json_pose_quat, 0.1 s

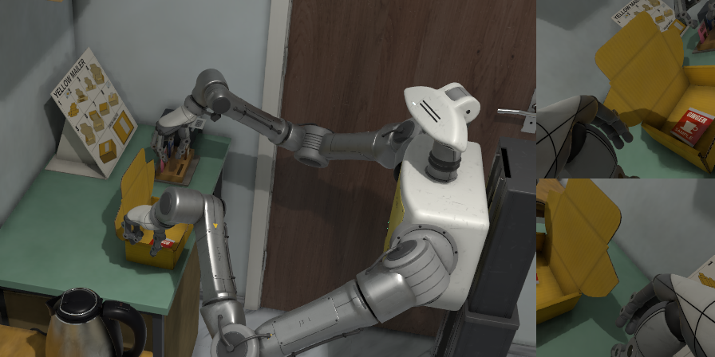R 733 -343 135, 1 2 -100, 91 41 2, 21, tips 16 32 134, 25 69 136, 7 69 135, -11 43 71. L 697 27 127, 8 -4 -100, -88 46 -9, 44, tips 14 -21 134, 25 -81 136, 7 -81 135, -11 -43 72. Base. Camera 273 1370 1347, 9 -81 -58, -98 -16 8
{"right": {"position": [0.733, -0.343, 0.135], "rotation": [0.000, 0.543, 0.840, 0.012], "gripper": 0.021, "thumb": [0.016, 0.032, 0.134], "index": [0.025, 0.069, 0.136], "middle": [0.007, 0.069, 0.135], "ring": [-0.011, 0.043, 0.071]}, "left": {"position": [0.697, 0.027, 0.127], "rotation": [0.023, -0.518, 0.855, -0.036], "gripper": 0.044, "thumb": [0.014, -0.021, 0.134], "index": [0.025, -0.081, 0.136], "middle": [0.007, -0.081, 0.135], "ring": [-0.011, -0.043, 0.072]}, "base": [0.000, 0.000, 0.000]}

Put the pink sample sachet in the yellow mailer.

{"right": {"position": [0.752, -0.377, 0.137], "rotation": [0.001, 0.614, 0.789, 0.008], "ring": [-0.011, 0.043, 0.070]}, "left": {"index": [0.025, -0.080, 0.136], "middle": [0.007, -0.081, 0.136]}}
